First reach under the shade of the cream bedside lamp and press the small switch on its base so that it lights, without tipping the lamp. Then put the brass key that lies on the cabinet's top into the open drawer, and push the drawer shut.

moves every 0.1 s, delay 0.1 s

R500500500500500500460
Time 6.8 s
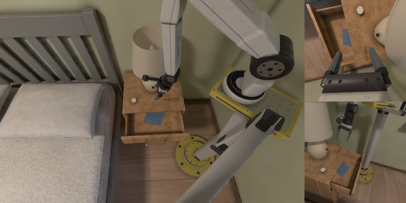C560 R504661356466593515503485599068

R499506503503500500460
R498514508508501499460
R497523514513501498469
R497529518516501498500
R497532519518501498500
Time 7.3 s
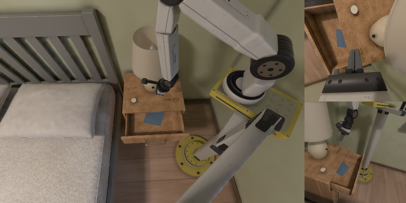C560 R503668360468591528504472596000

R498533519519502498500
R497532519519502498500
R497532519519502498500
R497531519519501498500
R498530518518501498500
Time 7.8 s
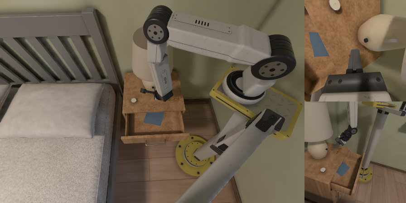C560 R502686371473577557505441581000

R498525515515501498500
R498518510511501499500
R499510506506501500500
R500504502
hold
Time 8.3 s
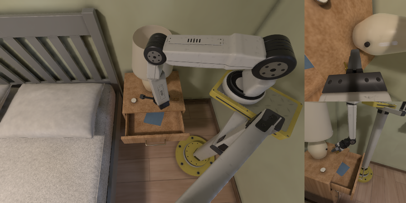C560 R501695376475564572505426567000

hold
R499500509
R498500518
R498500521
R498500518
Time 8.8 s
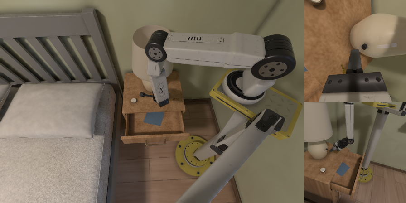C560 R500696381475565572505426567000

R499500514
R500500510
R500500505
hold
hold
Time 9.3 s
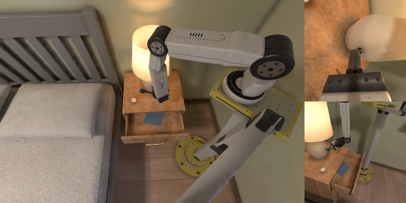C560 R500696386475565572505426568000

R503500489498499501540
R509500478494498501540
R519500478489497502537
R528500485485496504500
R535500490483496505500
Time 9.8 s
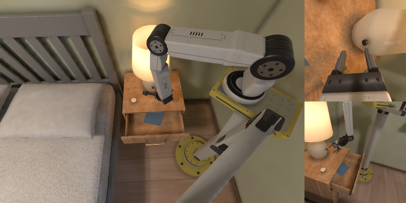C560 R506696379471572563504435576046

R538500491483496504500
R541501491483495504500
R541502490482495504500
R538504491482495505500
R533507495482495505500
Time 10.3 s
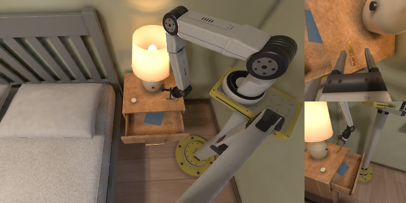C560 R526696374461585536501462592046

R527512499483495504500
R521515503483495504500
R516518507484496505500
R512519509485496504500
R507516508489497503500
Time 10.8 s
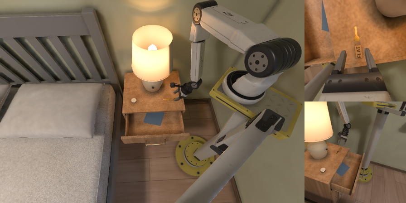C560 R538703375452587506496491599046

R504510506493497501500
R502505503496498500500
hold
hold
hold
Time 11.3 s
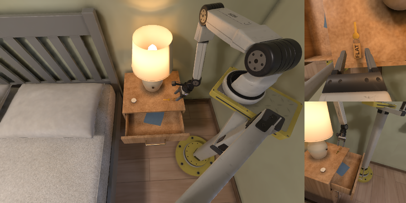C560 R540707378451587496492500600046

R499510502500501501500
R499520503
R500522502500501500500
R500517501
R500510500
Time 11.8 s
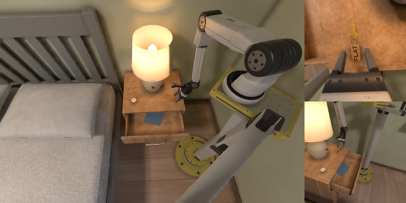C560 R539714378450587497494500600046

hold
hold
R500500500500500500460
R500500500500500500460
R500500500500500500461
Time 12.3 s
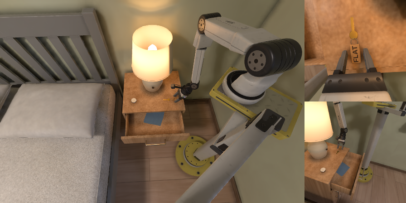C560 R539716378450587497494500600028

hold
R500499500
R500491498
R500483496
R500479490
R501480484
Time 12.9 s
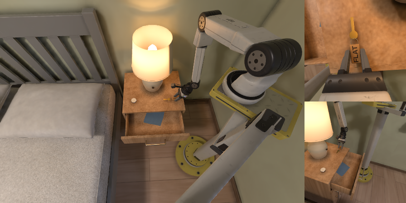C560 R539712378450587497494500600025

R501486484
R500492487
R500497493
R500499498
hold
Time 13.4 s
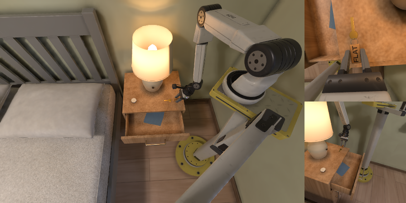C560 R540706371450587497494500600025

hold
R495497487500497500500
R488493473500494500500
R481491462500492500500
R477492458500492500500
R478497456500493500500
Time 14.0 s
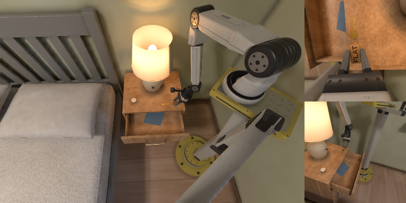C560 R535704362451587493487500599025

R481503456500494500500
R483511458500495501500
R483516460500496501500
R486525466500496500500
R490536475500497500500
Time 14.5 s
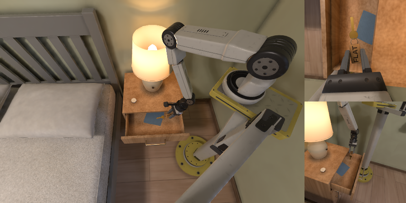C560 R525707339451586488476500597025

R495545485
R498548493
R500546499
R500542500
R500534500
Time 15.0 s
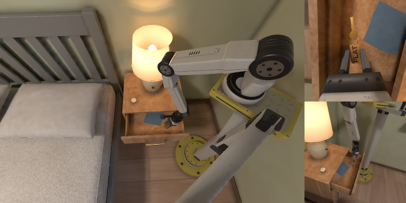C560 R522729332451586487474500596025

R500525500500499500515
R500514501
hold
R501501500
hold
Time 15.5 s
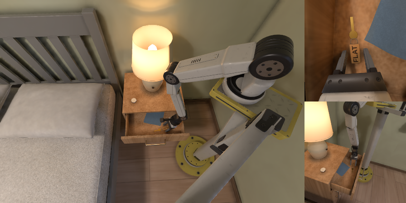C560 R522741332451586486473500596040

R500500500
hold
hold
R500497500
R500484500
R500469500
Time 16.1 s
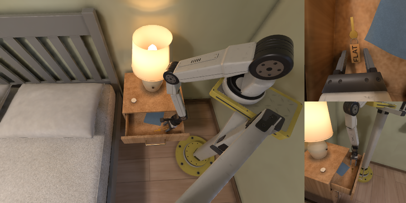C560 R522739332451586486473500596040

R499456500501499499500
R498449498502498499460
R493449491503497499500
R486455483504496499500
R479472475505495498500
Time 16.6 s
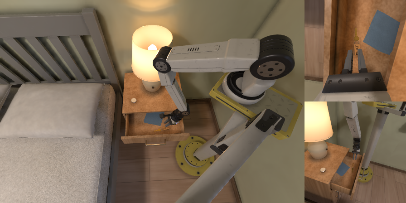C560 R520716330453588488470497595001

R476488470506494498500
R473497466506494498500
R469499462506494498500
R466501458506494498500
R465504457507493498500
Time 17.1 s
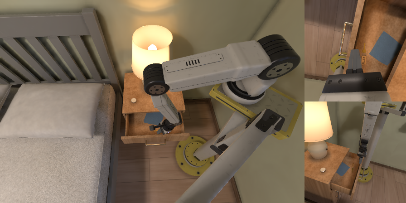C560 R506711312458590493460488591000

R471513463507493498500
R481530478506493498500
R492538497504495499500
R497528515502497499500
R498513529
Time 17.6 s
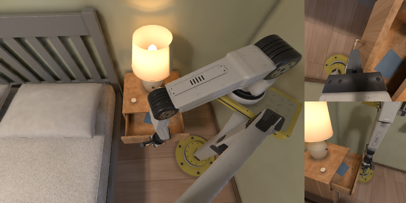C560 R496723301461592498450481584000

R498503538
R498501543
R498501545
R498501546
R498500546
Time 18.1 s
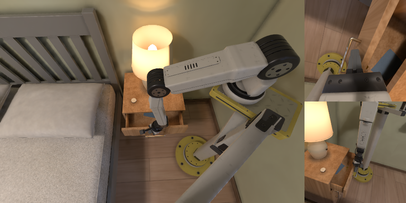C560 R494725321461592497449481584000

R498500544
R498500540
R499500534
R499500526
R499500517
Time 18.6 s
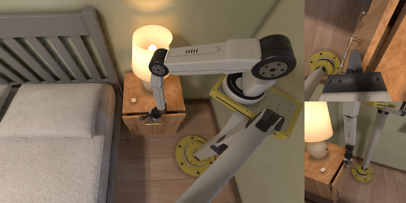C560 R493725342461592497449481584000

R499500508
R500500502
hold
hold
R501492488
R501482476500500500540
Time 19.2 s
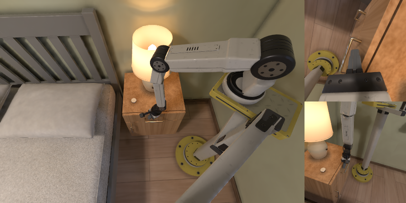C560 R493725345461592497449481584000

R501470471501500500540
R501461472500500500540
R501456476500500500540
R501456481
R501464486
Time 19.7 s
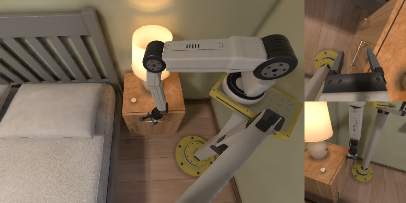C560 R494708332461592498449481584067

R500476490
R500488495
hold
hold
R500500500
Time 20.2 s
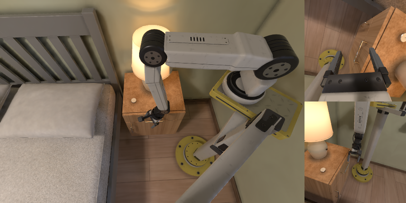C560 R494697327461592498450480584068

hold
hold
hold
hold
hold
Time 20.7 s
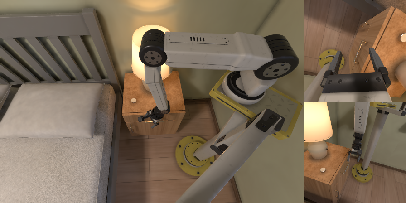C560 R494697327461592498450481584068

hold
hold
hold
hold
hold
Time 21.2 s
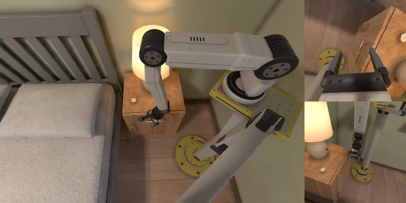C560 R494697327461592498450481584068

done
